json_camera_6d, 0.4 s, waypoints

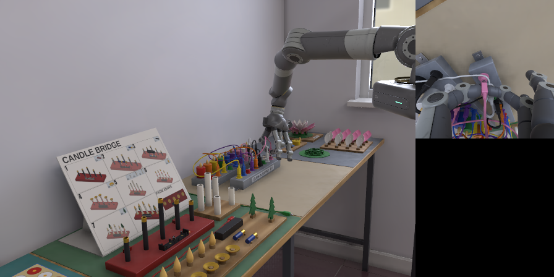R 274 65 1858, -16 99 3, 52 11 -85, 5, tips 0 -16 158, 30 95 176, 0 12 159, -30 95 176. Base. Camera 570, -4 -97 -23
{"arm": {"position": [0.274, 0.065, 1.858], "rotation": [0.841, 0.118, 0.528, 0.518, 0.112, -0.848], "gripper": 0.005, "thumb": [0.000, -0.016, 0.158], "index": [0.030, 0.095, 0.176], "middle": [0.000, 0.012, 0.159], "ring": [-0.030, 0.095, 0.176]}, "base": [0.000, 0.000, 0.000]}

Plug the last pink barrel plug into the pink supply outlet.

{"arm": {"position": [0.275, 0.076, 1.860], "rotation": [0.841, 0.118, 0.528, 0.517, 0.112, -0.849], "gripper": 0.000, "thumb": [0.000, 0.003, 0.145], "index": [0.030, 0.095, 0.176], "middle": [0.000, -0.019, 0.137], "ring": [-0.030, 0.095, 0.176]}, "base": [0.000, 0.000, 0.000]}
